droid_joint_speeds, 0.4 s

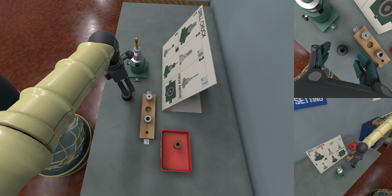R joints 119 27 61 112 102 63 58, 690 -1 119, 15 5 -99, 32 -95 1, 78. Torso joints 610. Camera 729 -357 668, 8 44 -89, 99 -15 1

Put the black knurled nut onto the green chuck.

[-0.09, -0.01, -0.08, 0.02, -0.11, -0.10, 0.05, 0.30, 0.000]
